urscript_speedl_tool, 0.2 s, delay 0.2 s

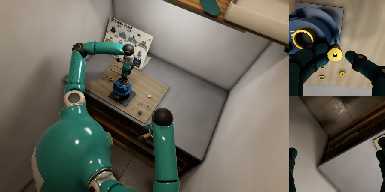R 123 786 295, 0 100 0, -49 0 87, 126, tips 0 -75 146, 12 74 147, -12 74 147. L -18 960 836, 0 100 0, 46 0 89, 27, tips 0 23 145, 12 -22 146, -12 -21 146. Base. Camera 1145, 9 82 57, 99 -11 0

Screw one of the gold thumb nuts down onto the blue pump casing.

speedl(in_tool([0.000, 0.000, 0.000, 0.00, 0.00, 0.00]), a=5) # right
rq_move(0) # right
set_thumb([0.000, 0.000, 0.000]) # right
set_index([0.000, 0.000, 0.000]) # right
set_middle([0.000, 0.000, 0.000]) # right
speedl(in_tool([0.002, -0.003, 0.000, 0.03, -0.02, -2.23]), a=5) # left
rq_move(201) # left
set_thumb([0.000, 0.000, 0.000]) # left
set_index([0.000, 0.000, 0.000]) # left
set_middle([0.000, 0.000, 0.000]) # left
set_base([0.000, 0.000, 0.00])
